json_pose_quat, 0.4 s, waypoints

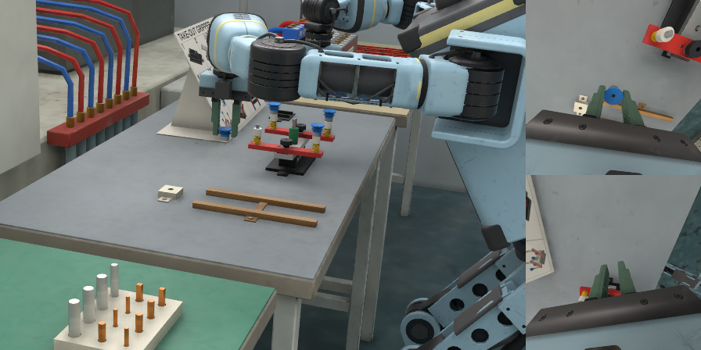R 451 -299 134, 0 1 -100, -94 -35 -1, 18. L 562 79 115, 0 0 -100, -100 -7 0, 29. Base. Camera 68 1643 581, 24 -92 -32, -96 -27 6
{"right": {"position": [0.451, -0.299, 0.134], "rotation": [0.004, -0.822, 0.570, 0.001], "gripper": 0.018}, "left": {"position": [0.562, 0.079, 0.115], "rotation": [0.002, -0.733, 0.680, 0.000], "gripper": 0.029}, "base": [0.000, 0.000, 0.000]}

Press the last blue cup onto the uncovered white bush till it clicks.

{"right": {"position": [0.452, -0.299, 0.134], "rotation": [0.003, -0.822, 0.570, 0.001]}, "left": {"position": [0.542, -0.012, 0.138], "gripper": 0.018}}
